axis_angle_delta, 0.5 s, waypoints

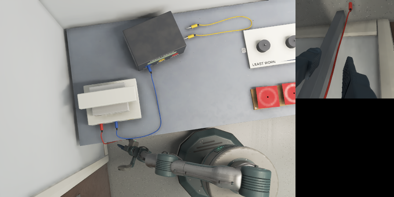R 290 605 314, 36 59 -72, -85 52 0, 44. Base. Camera 335 393 2311, 11 -2 -99, -21 -98 -1

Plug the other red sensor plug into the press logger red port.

position: 2.7 2.4 0.1; rotation: -0.59 -0.77 -0.25 0.2; gripper: 2.0
base: 0.0 0.0 0.0
